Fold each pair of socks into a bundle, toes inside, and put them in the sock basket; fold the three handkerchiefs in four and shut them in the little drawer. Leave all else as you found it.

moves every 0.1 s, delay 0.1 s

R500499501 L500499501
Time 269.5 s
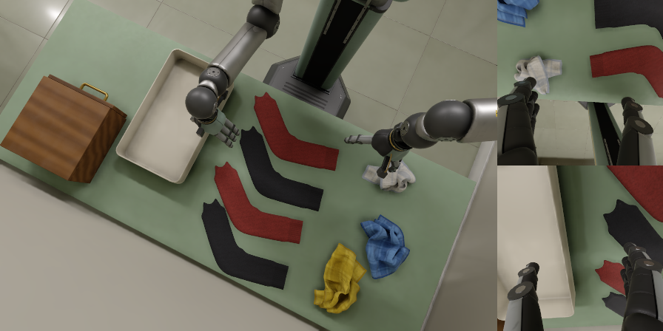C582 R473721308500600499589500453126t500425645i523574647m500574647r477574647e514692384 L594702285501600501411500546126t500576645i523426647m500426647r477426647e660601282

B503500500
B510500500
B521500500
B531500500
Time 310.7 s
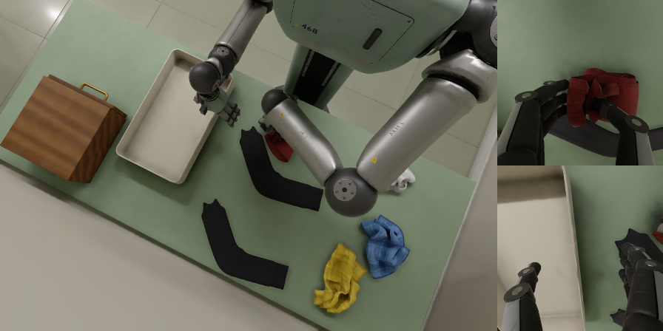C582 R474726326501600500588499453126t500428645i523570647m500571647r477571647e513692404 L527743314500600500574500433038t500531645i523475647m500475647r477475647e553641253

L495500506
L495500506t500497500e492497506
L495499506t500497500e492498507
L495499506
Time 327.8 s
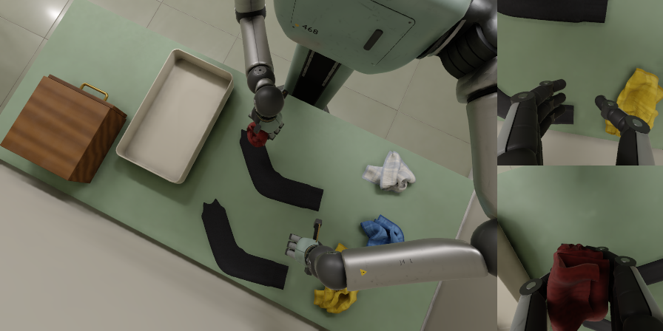C582 R514725311500600500582500442017t500481644i523513646m500516646r477512646e504696396 L546726213500600500596500472045t500533645i523470647m500470647r477470647e606615229

R477498506500499500500
R476498507499498500500
R475498508i500498500r500499500
R476498509500499501500
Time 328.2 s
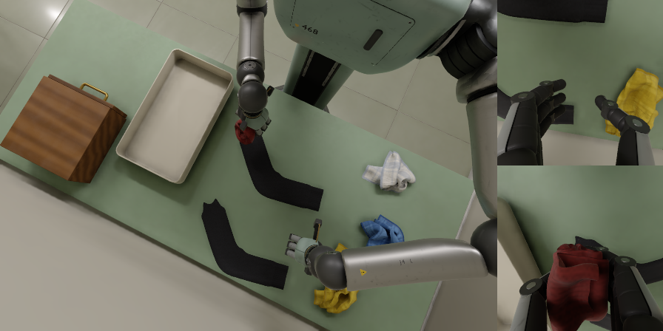C582 R503724313501600500583499444017t500481644i523513646m500516646r477512646e506695399 L546726213500600500596500472045t500533645i523470647m500470647r477470647e606615229

R477499509500499501500
R481499507500499500500
R487499506500499500500t500503499i500498499
R494500504
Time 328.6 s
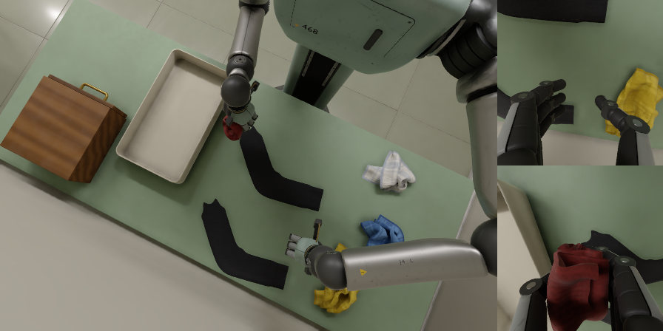C582 R494723316501600500584499446017t500481644i523514647m500516646r477513646e508694401 L546726213500600500596500472045t500533645i523470647m500470647r477470647e606615229

R498500502t500502500
hold
hold
hold
hold
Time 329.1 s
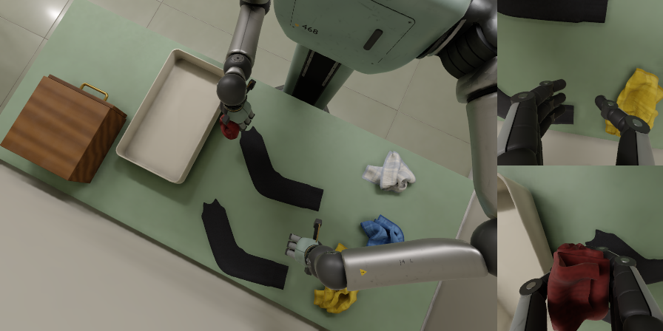C582 R492723317500600500584500446018t500480645i523514646m500516646r477513646e508693402 L546726213500600500596500472045t500533645i523470647m500470647r477470647e606615229

Ri500499500m500498500
Rr500499500
Rt500502500
R498499502
R493499505t500501500i500499500
R487500508500499500500
R481500511
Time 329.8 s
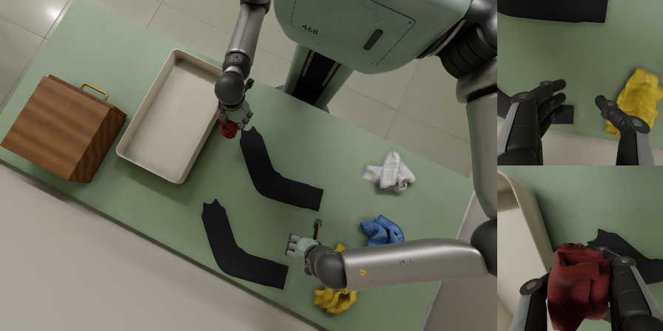C582 R490723318500600500584500446019t500479645i523514647m500516647r477513647e509693402 L546726213500600500596500472045t500533645i523470647m500470647r477470647e606615229

R477500513500499500500
R476499514500499500500r500499500
R475499515500498500500
R475500515
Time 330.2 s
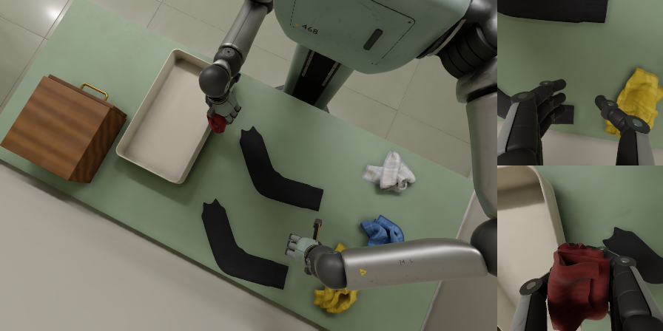C582 R480723324501600500585499448019t500479645i523514647m500516647r477513647e512692404 L546726213500600500596500472045t500533645i523470647m500470647r477470647e606615229

R475500515500499501500
R475499515500499501500
R476499515500499500500
R477500515500498500500
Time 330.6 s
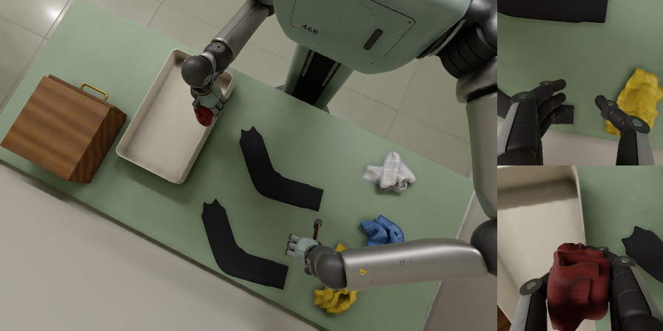C582 R468723330501600500586499450019t500479645i523514647m500516647r477513647e516692403 L546726213500600500596500472045t500533645i523470647m500470647r477470647e606615229

R476501516
R475503519500499501500
R475506521500499501500
R476509521500498501500
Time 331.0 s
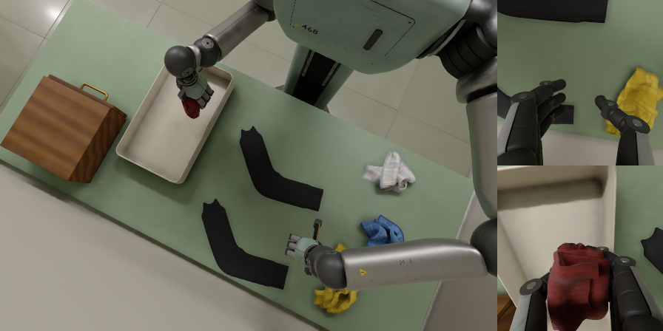C582 R458724338501600500587499452019t500479645i523514647m500516647r477513647e518693399 L546726213500600500596500472045t500533645i523470647m500470647r477470647e606615229

R480511520
R486512517501499500500
R491514513
R496518510500499501500
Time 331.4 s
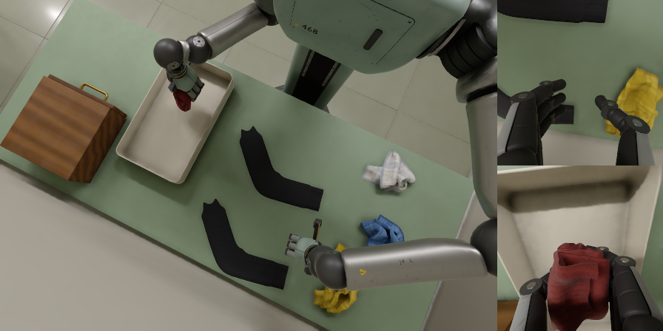C582 R450730346501600500588500453019t500479645i523514647m500516647r477513647e521693396 L546726213500600500596500472045t500533645i523470647m500470647r477470647e606615229

R499523508
R501525506
R501524504
R501519503
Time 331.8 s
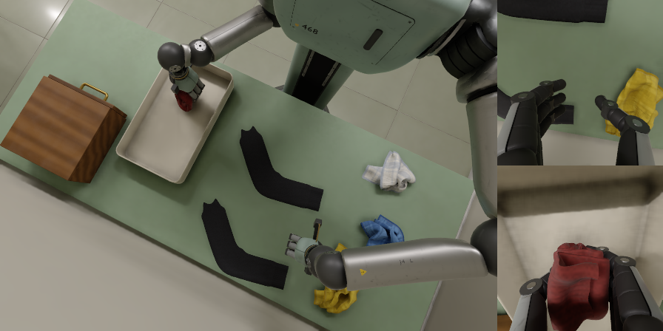C582 R449740349500600500589500454019t500479645i523514647m500516647r477513647e526693394 L546726213500600500596500472045t500533645i523470647m500470647r477470647e606615229

R501512502e500500500
R500505502e497500503
hold
hold
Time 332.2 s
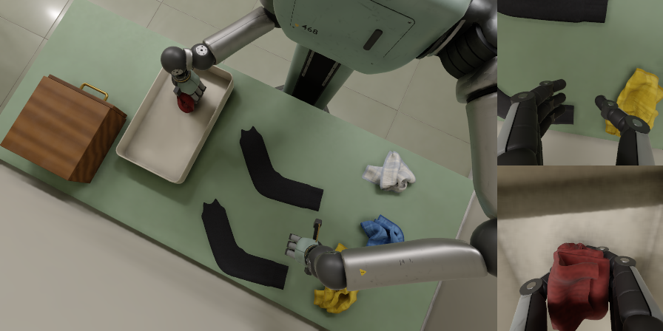C582 R449745349500600500589500454019t500479645i523514647m500516647r477513647e527692394 L546726213500600500596500472045t500533645i523470647m500470647r477470647e606615229

hold
Rt500499500i500501500m500501500r500501500
Rt500486503i500516503m500515503r500517503
Rt500465502i500536503m500532503r500540502
Rt500456499i500541501m500543499r500547500
Ri500533498m500537497r500536497
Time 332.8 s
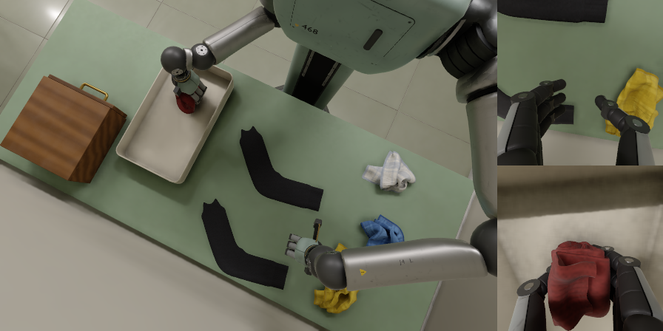C582 R449745349500600500589500454045t500467648i523530650m500530650r477529650e527692394 L546726213500600500596500472045t500533645i523470647m500470647r477470647e606615229

Ri500523496m500524496r500521496
Rt500489498m500511498
hold
hold
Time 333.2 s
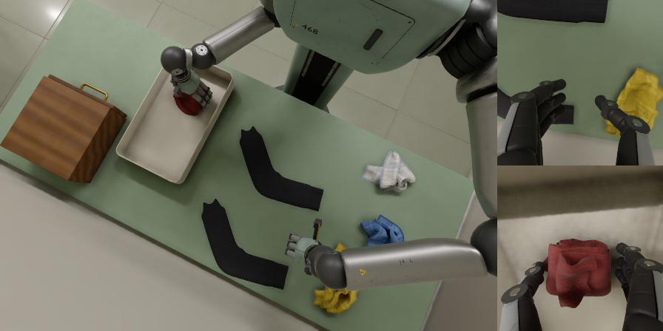C582 R449745349500600500589500454115t500434646i523565648m500566647r477566647e527692394 L546726213500600500596500472045t500533645i523470647m500470647r477470647e606615229

hold
hold
hold
hold
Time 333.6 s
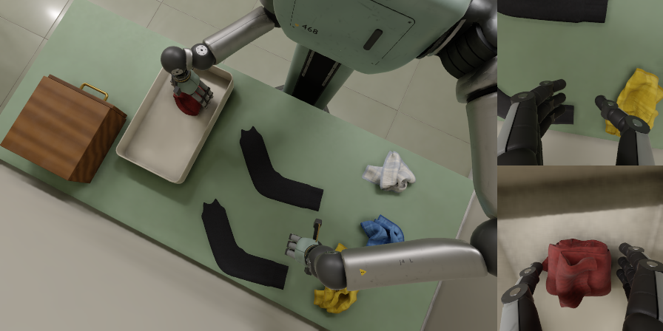C582 R449745349500600500589500454118t500431645i523567647m500567647r477567647e527692394 L546726213500600500596500472045t500533645i523470647m500470647r477470647e606615229

Rt500501500
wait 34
R501493500
R500485500
R500479501
R500476500
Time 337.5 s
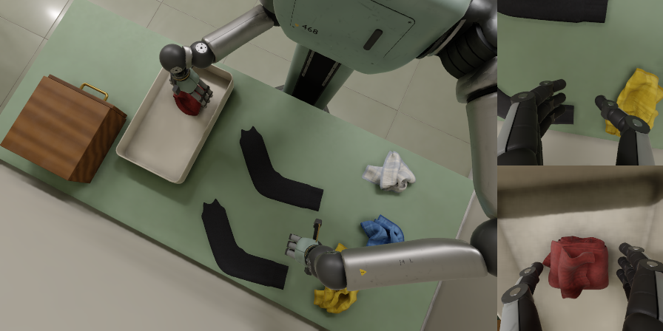C582 R449740349500600500589500454118t500431645i523567647m500567647r477567647e526692395 L546726213500600500596500472045t500533645i523470647m500470647r477470647e606615229

R501475496500502499500
R501476492500503499500
R503480486500503500500
R506483480500504500500
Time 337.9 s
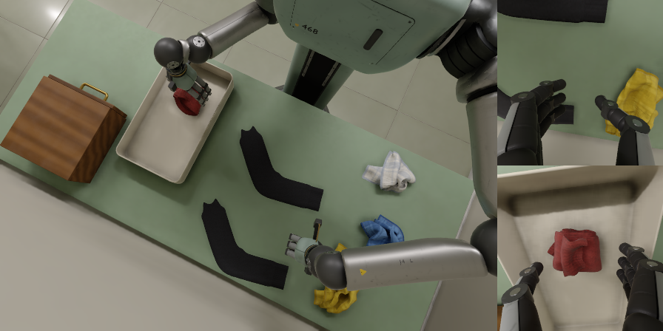C582 R450730346500600500587500451118t500431645i523567647m500567647r477567647e521693397 L546726213500600500596500472045t500533645i523470647m500470647r477470647e606615229

R506488481500503500500
R505492485500502500500
R503496492
hold
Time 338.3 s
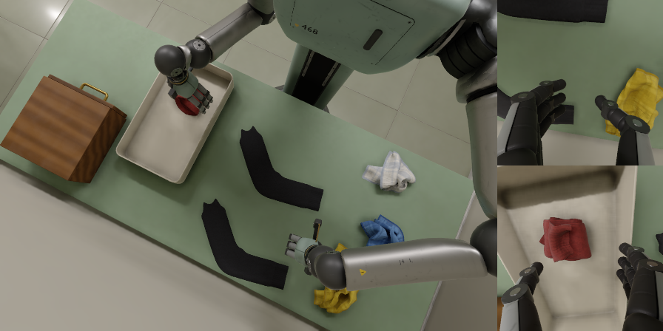C582 R452725338500600501585500448118t500431645i523567647m500567647r477567647e514694397 L546726213500600500596500472045t500533645i523470647m500470647r477470647e606615229

hold
hold
R502499495499501500500t500503500i500497500m500497500r500497500 L499499499t500497501i500504500m500504500r500504500
R503499488498503500500t500507500i500494500m500494500r500493500 L497499497t500497499i500503499m500502499r500502499
